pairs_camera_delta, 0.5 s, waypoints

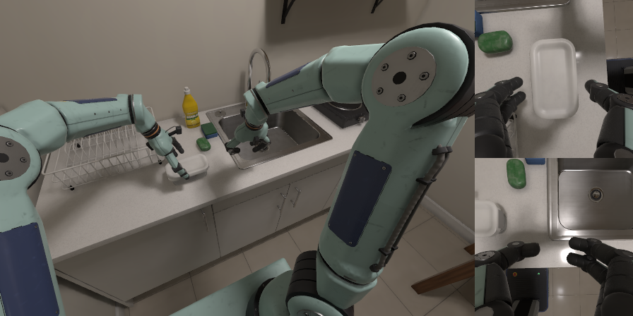R 32 -34 794, -12 43 90, 94 -24 24, 46, tips 0 -35 158, 15 34 160, -15 34 161. L -224 18 797, 30 57 77, 40 65 -64, 115, tips 0 70 176, 15 -67 178, -15 -67 178. Camera 1583, 0 -70 -71

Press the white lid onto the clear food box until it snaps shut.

R: position x=+0 y=+0 z=+0 grip=+1 thumb thumb_x=+0 thumb_y=+0 thumb_z=+0 index index_x=+0 index_y=+0 index_z=+0 middle middle_x=+0 middle_y=+0 middle_z=+0 | L: position x=-26 y=+16 z=-90 rotation rx=-0.1 ry=+0.0 rz=+0.0 grip=+1 thumb thumb_x=+0 thumb_y=+0 thumb_z=+0 index index_x=+0 index_y=-1 index_z=+0 middle middle_x=+0 middle_y=-1 middle_z=+0
